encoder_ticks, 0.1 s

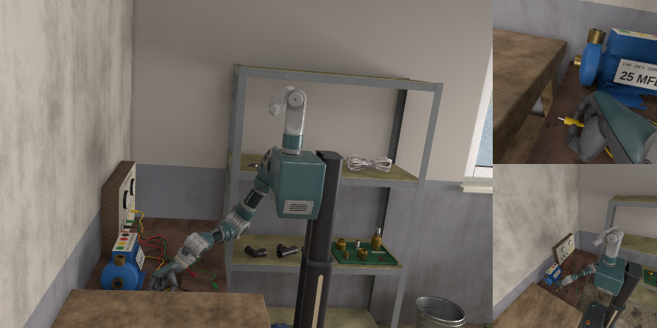R joints 24 12 -59 95 -1 -63 83, 494 137 -1, 5 46 -88, 99 -16 -3, 2, tips 18 34 107, 20 56 108, 7 46 62, -10 43 56, -22 41 51. Torso joints 746. Base. Camera 414 1512 851, -13 -96 -24, -99 11 8
2318,2182,1381,3133,2038,1333,2996,2,18,34,107,20,56,108,7,46,62,-10,43,56,-22,41,51,746,0,0,2048

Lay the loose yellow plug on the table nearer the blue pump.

2317,2182,1381,3133,2036,1334,2996,0,18,34,106,20,56,107,7,45,62,-10,43,56,-21,41,52,746,0,0,2048
